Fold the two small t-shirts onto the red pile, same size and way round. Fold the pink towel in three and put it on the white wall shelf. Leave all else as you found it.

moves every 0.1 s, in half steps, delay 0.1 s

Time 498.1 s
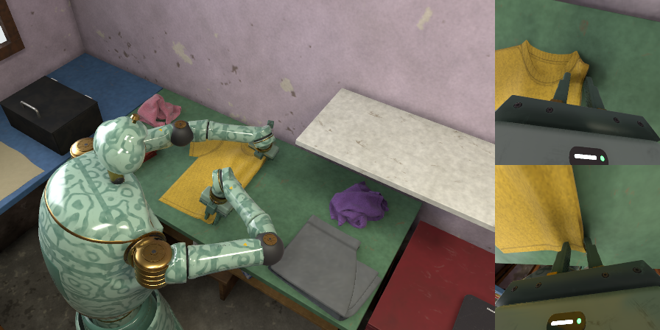C546 R467819489475597499583521449027e514767425 L515820569505589544584520449027e440763541

R503456497499500498500 L503456495
R498456501 L497452499497500499503
R485464507496500495500 L485460507493500498500
R474472517496500493504 L473470513491500497500
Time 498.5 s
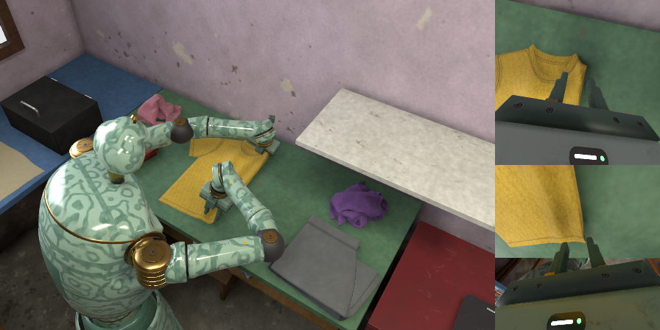C546 R467811489476597499583520449033e514762426 L516812569506590544584520449036e441758541

R459478528495500491500 L457474524488500495500
R448482534495500491500 L445476531488498495504
R441486538495500491500 L438482535488498495500
R437488539495500491504 L436486536488500495500
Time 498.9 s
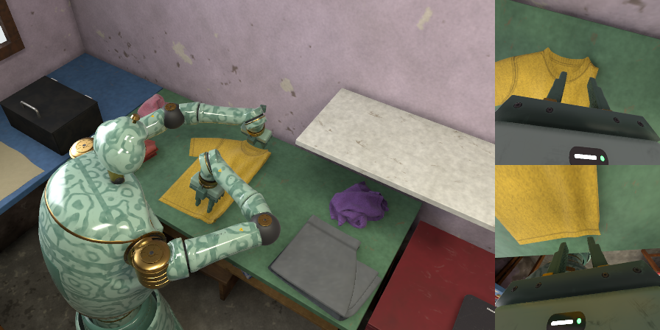C546 R459806494482598495585513448037e510757438 L507806573508593537584513448040e430753557

R440492536495500491500 L438492535488500495500
R446498534496500493500 L443498533489498497500
R449506531496500495500 L449506531487498500500
R452514528496500495500 L453514530485500501500
